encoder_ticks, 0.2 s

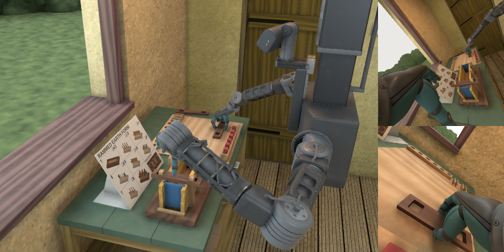R joints 58 76 -90 58 130 -28 -43, 511 -679 29, 0 1 -100, 100 0 0, 38, tips 15 19 124, 24 73 125, 7 73 125, -10 41 60. L joints 95 85 -73 107 128 -68 -37, 470 328 433, 13 -23 -96, -48 84 -26, 96, tips 15 12 123, 21 -106 124, 4 -106 125, -13 -107 122. Torso joints 398. Base. Camera 116 1333 1104, 25 -85 -46, -96 -28 0
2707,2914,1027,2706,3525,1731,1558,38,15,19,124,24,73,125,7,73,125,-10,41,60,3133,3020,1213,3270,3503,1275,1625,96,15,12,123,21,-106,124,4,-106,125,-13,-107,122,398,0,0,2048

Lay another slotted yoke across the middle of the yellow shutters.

2724,2930,1024,2727,3497,1723,1585,23,16,41,119,22,62,123,6,62,122,-10,41,58,3133,3020,1213,3271,3503,1276,1625,96,15,12,123,21,-106,124,4,-106,125,-13,-107,122,398,0,0,2048
